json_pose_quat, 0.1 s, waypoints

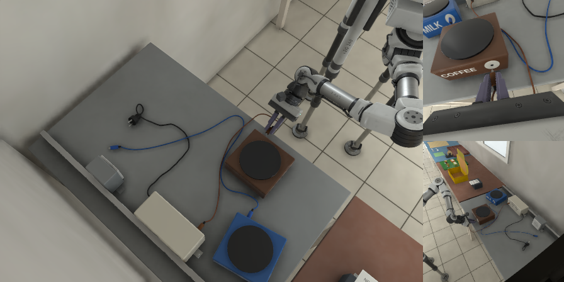R 596 -347 49, 71 -28 -64, -37 -93 0, 12. Base. Camera 1197 -351 1247, -37 -14 -92, -34 94 -1
{"arm": {"position": [0.596, -0.347, 0.049], "rotation": [0.079, 0.891, -0.170, 0.415], "gripper": 0.012}, "base": [0.000, 0.000, 0.000]}

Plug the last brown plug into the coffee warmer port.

{"arm": {"position": [0.613, -0.355, 0.049], "rotation": [0.079, 0.890, -0.170, 0.415], "gripper": 0.000}}
